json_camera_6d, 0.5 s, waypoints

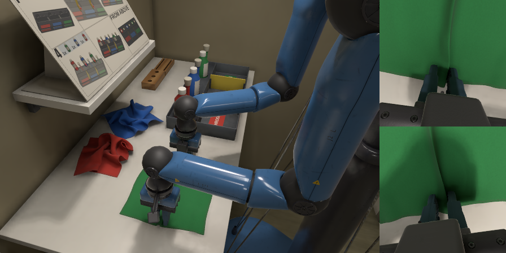R -17 121 966, -3 79 61, -96 -19 19, 18. L -80 259 786, -3 79 62, 96 19 -19, 19. Base. Camera 704, 3 -79 -62
{"right": {"position": [-0.017, 0.121, 0.966], "rotation": [-0.271, 0.585, -0.764, -0.962, -0.191, 0.195], "gripper": 0.018}, "left": {"position": [-0.080, 0.259, 0.786], "rotation": [0.267, -0.588, 0.764, 0.963, 0.186, -0.193], "gripper": 0.019}, "base": [0.000, 0.000, 0.000]}

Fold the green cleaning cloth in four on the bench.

{"right": {"position": [-0.016, 0.123, 0.968], "rotation": [-0.271, 0.585, -0.764, -0.962, -0.187, 0.198], "gripper": 0.012}, "left": {"position": [-0.080, 0.260, 0.787], "rotation": [0.267, -0.588, 0.764, 0.963, 0.187, -0.193], "gripper": 0.012}, "base": [0.000, 0.000, 0.000]}
